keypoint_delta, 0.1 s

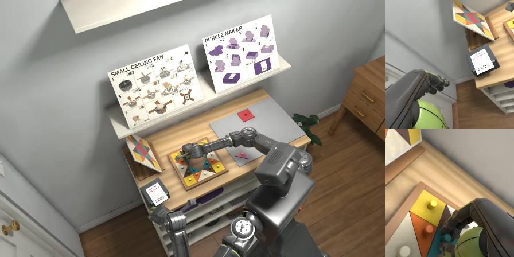R -112 1542 990, -2 100 0, -40 0 92, 6, tips 15 36 124, 24 58 126, 6 56 126, -10 42 58, -22 41 53. L -180 1277 507, 1 100 0, 72 -1 -70, 96, tips 15 12 123, 21 -106 124, 4 -106 125, -13 -107 122, -28 -104 102. Base. Camera 2400, -4 79 62, 100 5 0

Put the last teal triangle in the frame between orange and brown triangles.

R499503500497499505502499493t501506498i499495499m500499500r500500500l500500500 L500500500500500500500500500 B500500500
